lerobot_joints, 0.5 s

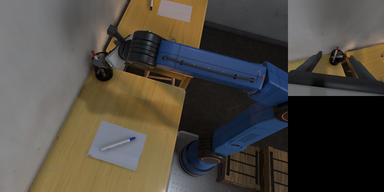R joints -5 -9 95 -31 59 -146, 873 -138 260, 60 -39 -70, -42 -90 14, 108. Camera 648 365 891, 5 -50 -86, -96 -27 10
{"j1.pos": -5.1, "j2.pos": -8.8, "j3.pos": 94.6, "j4.pos": -31.0, "j5.pos": 59.4, "j6.pos": -145.7, "grip.pos": 84}

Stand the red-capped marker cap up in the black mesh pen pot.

{"j1.pos": -5.4, "j2.pos": -8.9, "j3.pos": 93.7, "j4.pos": -30.6, "j5.pos": 60.5, "j6.pos": -146.1, "grip.pos": 98}
